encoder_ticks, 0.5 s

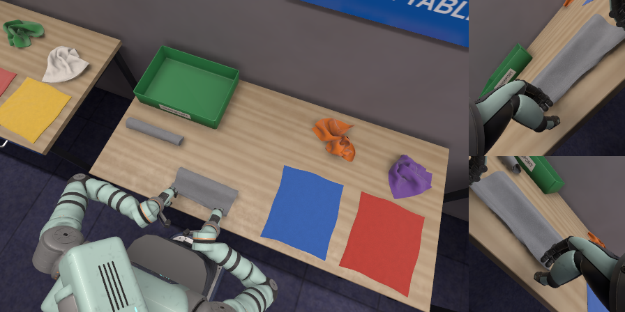R joints 24 30 -53 138 47 -134 113, 330 -92 38, -1 0 -100, 100 0 -1, 20, tips 13 23 104, 18 56 105, 3 56 105. L joints 41 44 -68 140 54 -127 131, 332 109 39, 0 -1 -100, -100 0 0, 20, tips 13 -23 104, 18 -55 105, 3 -55 105. Torso joints 244. Base. Camera 247 -209 1122, 31 13 -94, 39 -92 0
2320,2385,1447,3618,2586,524,3337,20,13,23,104,18,56,105,3,56,105,2512,2549,1276,3644,2667,606,3539,20,13,-23,104,18,-55,105,3,-55,105,244,0,0,2048

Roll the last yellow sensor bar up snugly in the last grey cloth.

2364,2387,1511,3592,2641,559,3301,50,13,9,104,18,70,105,3,70,105,2560,2570,1322,3617,2712,667,3498,50,13,-8,104,18,-70,105,3,-70,105,245,0,0,2048
